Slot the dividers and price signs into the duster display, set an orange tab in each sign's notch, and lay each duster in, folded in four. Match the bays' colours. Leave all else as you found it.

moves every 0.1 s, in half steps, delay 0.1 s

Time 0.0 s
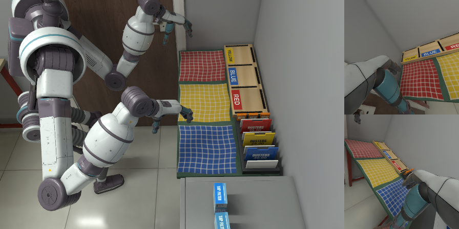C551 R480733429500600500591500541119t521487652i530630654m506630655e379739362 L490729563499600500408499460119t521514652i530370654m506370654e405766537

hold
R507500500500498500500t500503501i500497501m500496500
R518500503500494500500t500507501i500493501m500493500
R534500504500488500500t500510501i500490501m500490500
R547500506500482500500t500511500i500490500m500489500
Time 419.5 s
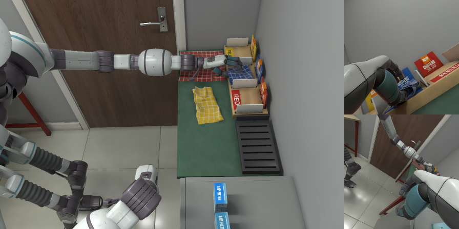C551 R462731356500600500504500600036t521530653i530586654m506586655e379711267 L562762530580559490442581507039t521471653i530411655m506412655e391747548

L497498500t500507500
L497496500
L498494499t500505500
L500494500
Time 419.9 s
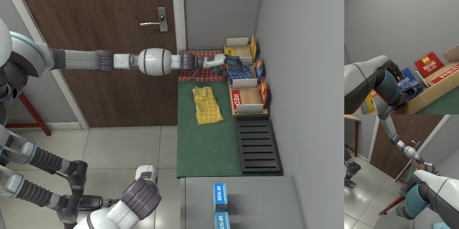C551 R462731356500600500504500600036t521530653i530586654m506586655e379711267 L562761531580559490442581507044t521475653i530410655m506411654e390746549

L500494500
L497496500t500499501
L493496500t500496500
L486498502
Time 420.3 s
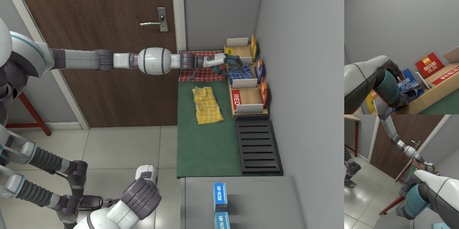C551 R462731356500600500504500600036t521530653i530586654m506586655e379711267 L561760530580559490441581507047t521478653i530410655m506411654e390746550

L483500503t500497500
L482502504
L480498503t500499500
L478500504
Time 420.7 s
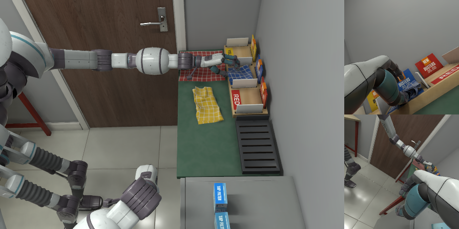C551 R462731356500600500504500600036t521530653i530586654m506586655e379711267 L558760531580559490442581507043t522474653i530410655m506411654e387747551

L476500503
L473498503
L470496504
L469490502499500504500
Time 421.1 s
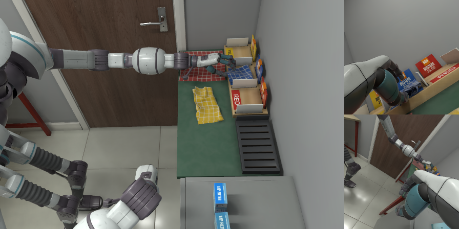C551 R462731356500600500504500600036t521530653i530586654m506586655e379711267 L553759532580559490441581507042t522473653i530410655m506411654e382748553

L469482502501500508500
L471476499502500511500
L472476498501500513500
L476472495501500513500e490438552
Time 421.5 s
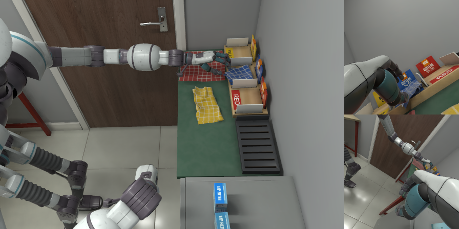C551 R462731357500600500504500600036t521530653i530586654m506586655e379711267 L546756532577563491437578508042t522473653i530410655m506411654e376744560

L479470495502502514500e495430553
L479468495502502514500e498428548
L480466493501502516500
L482464494501500516500
